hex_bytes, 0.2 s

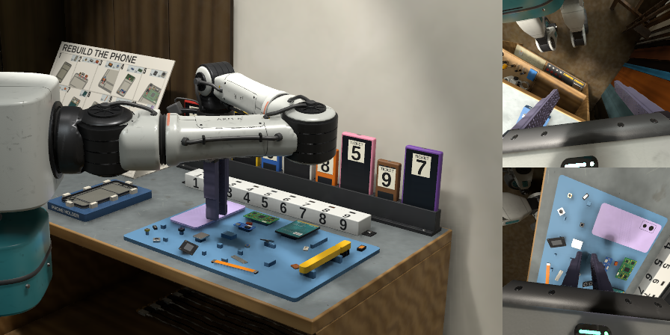R -60 575 1508, 1 100 0, 47 -1 88, 21. L -620 459 1490, 0 100 0, -100 0 -3, 128. Camera 639, 0 31 95, 100 -1 0

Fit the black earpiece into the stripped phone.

9DD7DF8018037F94B8D58800800800800800800000
